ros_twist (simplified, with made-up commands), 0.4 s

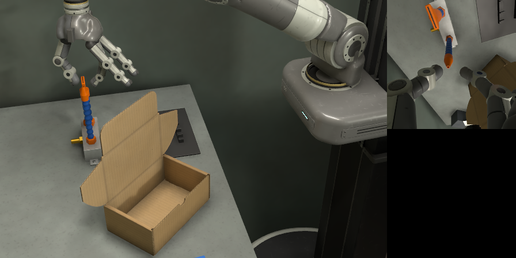R 661 -187 246, 4 13 -99, -91 41 2, 29, tips 0 -27 176, 30 124 158, 0 25 178, -30 122 159. Base. Camera 718 1133 1040, -20 -77 -60, -96 26 -2

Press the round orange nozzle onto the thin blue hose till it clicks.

twist: {linear: {x: -0.174, y: 0.049, z: 0.079}, angular: {x: 0.00, y: 0.00, z: 0.00}}
gripper: {position: 0.030}
thumb: {thumb_x: 0.000, thumb_y: 0.000, thumb_z: 0.000}
index: {index_x: 0.000, index_y: 0.000, index_z: 0.000}
middle: {middle_x: 0.000, middle_y: 0.000, middle_z: 0.000}
ring: {ring_x: 0.000, ring_y: 0.003, ring_z: -0.003}
cmd_vel: {linear: {x: 0.000, y: 0.000}, angular: {z: 0.000}}
